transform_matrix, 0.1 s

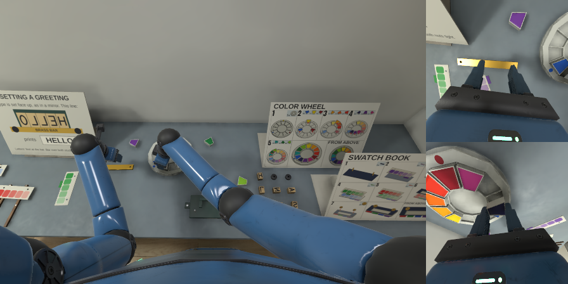R 508 215 59, 10 30 -95, -96 28 -2, 36. L 510 417 98, 32 11 -94, -10 -98 -15, 53. Base. Head 0 57. Camera 101 1 848, 54 0 -84, 0 -100 0
right matrix: -0.257 -0.961 0.101 0.508 -0.915 0.275 0.295 0.215 -0.312 -0.016 -0.950 0.059; gripper: 0.036
left matrix: 0.942 -0.096 0.323 0.510 -0.138 -0.984 0.109 0.417 0.307 -0.148 -0.940 0.098; gripper: 0.053
base: 0.000 0.000 0.000
head: 0.000 0.995

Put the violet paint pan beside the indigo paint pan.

right matrix: -0.258 -0.962 0.088 0.508 -0.913 0.273 0.304 0.214 -0.317 -0.002 -0.949 0.057; gripper: 0.026
left matrix: 0.924 -0.163 0.345 0.571 -0.185 -0.982 0.032 0.399 0.334 -0.093 -0.938 0.089
head: 0.001 0.996
